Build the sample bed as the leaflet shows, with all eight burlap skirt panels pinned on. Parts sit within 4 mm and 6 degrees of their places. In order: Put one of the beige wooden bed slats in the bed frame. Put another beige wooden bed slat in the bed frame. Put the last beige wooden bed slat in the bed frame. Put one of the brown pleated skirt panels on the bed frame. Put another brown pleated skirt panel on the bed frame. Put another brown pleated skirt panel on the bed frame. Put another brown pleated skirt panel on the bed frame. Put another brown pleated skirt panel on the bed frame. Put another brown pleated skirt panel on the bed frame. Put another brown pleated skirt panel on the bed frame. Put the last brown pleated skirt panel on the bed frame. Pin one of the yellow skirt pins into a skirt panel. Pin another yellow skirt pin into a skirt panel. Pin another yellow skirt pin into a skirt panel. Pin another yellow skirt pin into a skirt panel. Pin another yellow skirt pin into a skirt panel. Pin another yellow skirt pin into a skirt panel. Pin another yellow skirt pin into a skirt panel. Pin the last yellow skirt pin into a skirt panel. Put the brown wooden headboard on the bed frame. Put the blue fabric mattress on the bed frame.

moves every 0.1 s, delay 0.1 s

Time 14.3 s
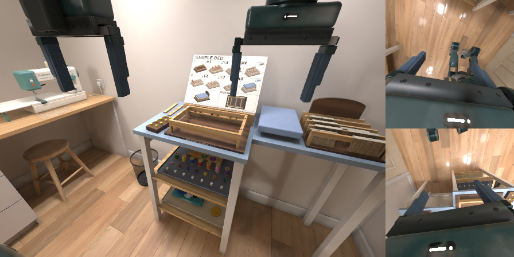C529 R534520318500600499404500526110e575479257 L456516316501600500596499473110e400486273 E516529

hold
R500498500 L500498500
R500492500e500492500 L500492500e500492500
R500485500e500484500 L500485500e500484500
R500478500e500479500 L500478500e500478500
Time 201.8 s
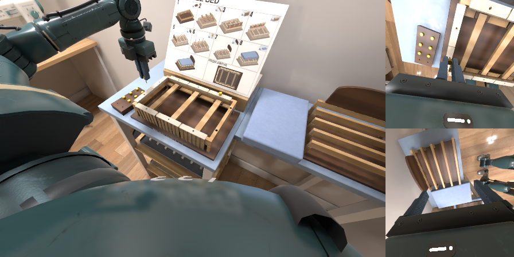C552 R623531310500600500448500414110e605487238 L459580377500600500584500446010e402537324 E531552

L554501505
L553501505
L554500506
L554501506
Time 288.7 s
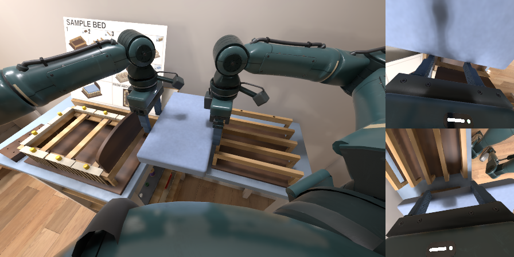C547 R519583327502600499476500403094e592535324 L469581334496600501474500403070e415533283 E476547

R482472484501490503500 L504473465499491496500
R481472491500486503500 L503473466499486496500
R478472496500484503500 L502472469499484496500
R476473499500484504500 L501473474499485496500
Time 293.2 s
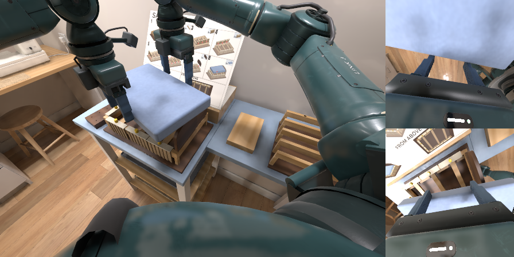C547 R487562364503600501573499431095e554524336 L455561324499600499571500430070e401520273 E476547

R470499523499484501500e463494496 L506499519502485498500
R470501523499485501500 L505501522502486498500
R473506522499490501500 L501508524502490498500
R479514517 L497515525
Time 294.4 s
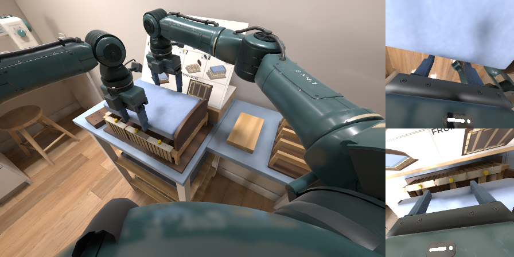C547 R476583381503600503587499451095e535533335 L455583334500600500586500450070e405529278 E476547

R494500493 L505499504
hold
hold
hold
R494504494 L506502505502501499500
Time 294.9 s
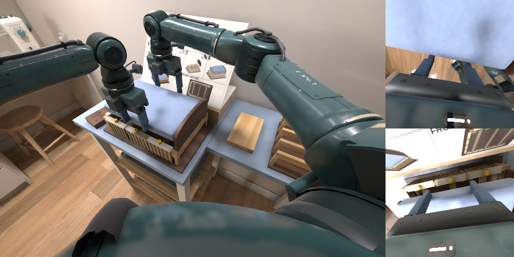C547 R476584381503600503587499451095e535533335 L456583334500600500586500450070e405530278 E476547

R495509495498501503500 L507505505501501500500
R496511494e505504500 L508508505
R496511494497502503500e502504501 L507509505
R494509494e499504500 L505508505
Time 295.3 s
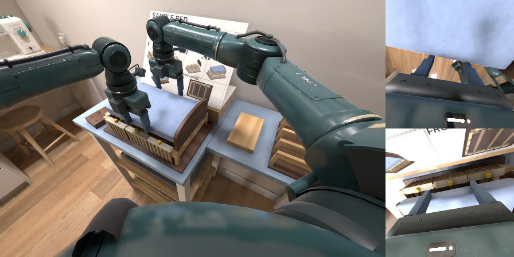C547 R477587381502600502587500451095e536535336 L456586334499600499586501449070e406531278 E476547

R493508494 L505507504
R493507493 L505506504
R494506493 L505505504
R494506494 L505505504
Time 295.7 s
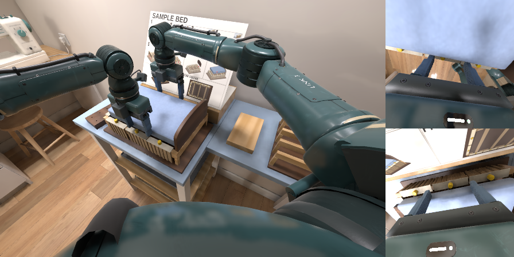C547 R477591381501600502587500451095e537537336 L456590335499600499586501449070e407533279 E476547

R493506494 L505505504
R493506494 L505506504
R493506493 L505505504
hold
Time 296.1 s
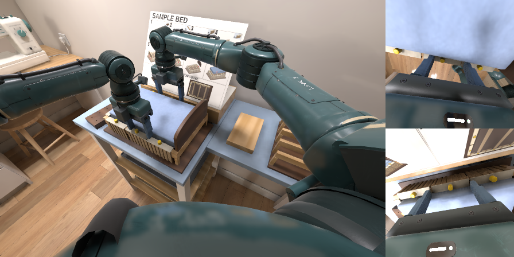C547 R477594381501600502587500451095e537538336 L456593335499600499586501449070e407534279 E476547

L505500504
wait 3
R494500493 L506500503
hold
R495500492
L506500503
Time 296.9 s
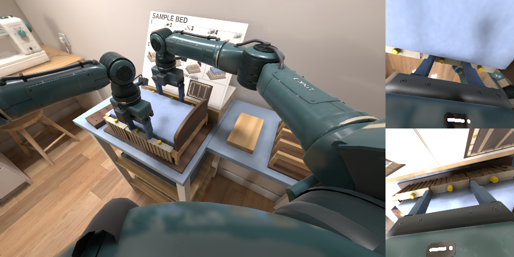C547 R478594381501600502587500451095e537539336 L457593335499600500586501449070e407535279 E476547

hold
hold
R496499495 L503499501
R498499498 L501499498
R500499500499501501500 L500499497
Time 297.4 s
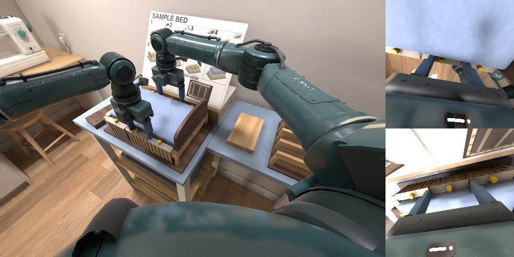C547 R478594381501600501587500451095e538539336 L457593334499600500586501449070e406535279 E476547

R501498502 L499498496
R502489503 L498489497500501500500
R502476501 L498477497
R504463496 L497463495e496480496
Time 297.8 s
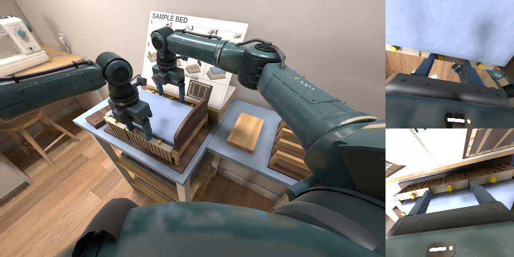C547 R478592381500600501587500450095e538538336 L456591333500600501586500448070e405534278 E476547

R507456492 L495456491e494474493
R508453488e513477500 L493452489
R509454486e513475499 L492454488
R508461488 L493461489
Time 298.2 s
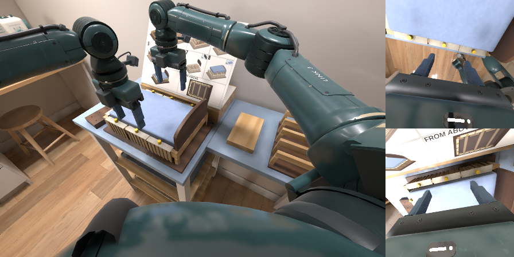C547 R480575379500600501587501450095e542530336 L455574330500600501586501448070e402524275 E476547

R507473491 L495473492
R503486496 L498486496
R501496499 L499496499
L500500500
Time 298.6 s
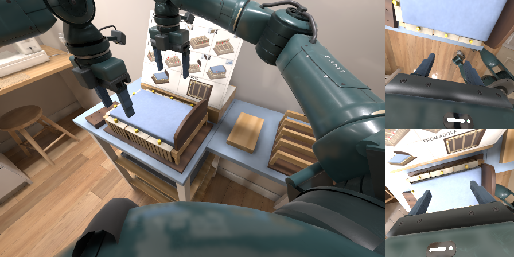C547 R483562375500600501587501450095e545523336 L453561326500600501586501448070e400518272 E476547

hold
hold
hold
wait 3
R508499493500500500466
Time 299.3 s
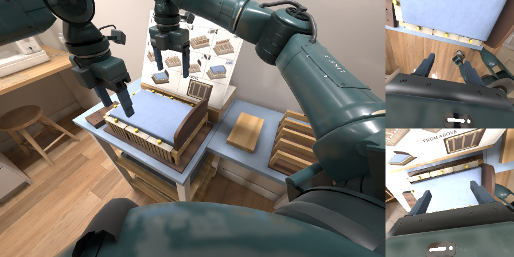C547 R483562375500600500587500450095e545523336 L453561326500600500586500448070e400518272 E476547

R517497486 L501502502
R529498477 L505505510
R536499470 L509510520
R541501466 L511513527
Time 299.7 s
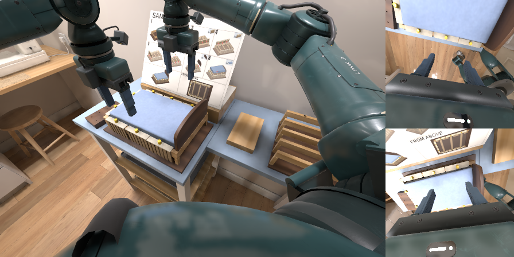C547 R491562368500600501587501450070e554524336 L454563329500600500586500448070e402519273 E476547

R542501465e549502490 L512515531
R542501464 L513515531500500500500
R542500465 L513516531
R542500465 L512517531
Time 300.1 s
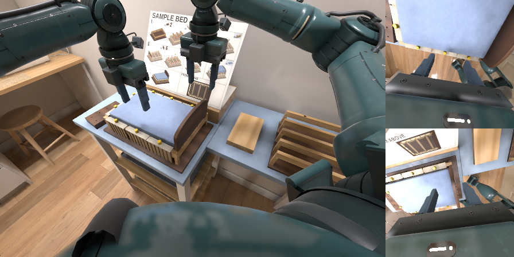C547 R509562353499600501587501450061e575526332 L459569342500600500586500448070e412522280 E476547

R541501465 L512519529500500499500
R538503468 L510523524
R533506472 L508526519500499500500
R527514477 L505526512
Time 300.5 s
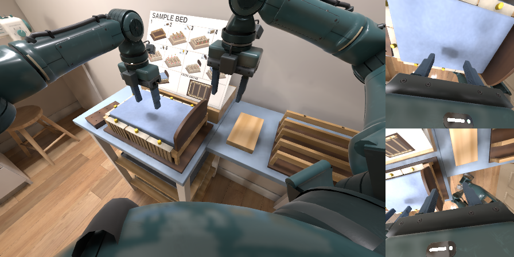C547 R525562339499600501587501450061e593529323 L463577353500600499586499448070e426528286 E476547

R524522480499499499500 L503524507
R520532483 L501520503
R516539486499500500500 L500515501
R513546489 L500508500
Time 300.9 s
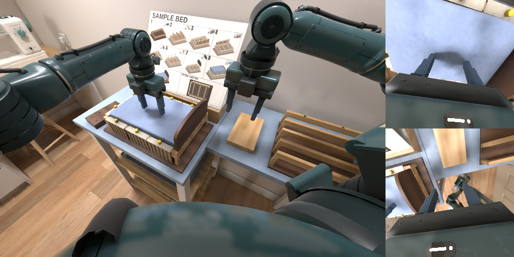C547 R534573331500600501587500451061e604533315 L464587356500600500586500449070e431533288 E476547

R510550492
R506553495
R503551497e504507496
R502542498
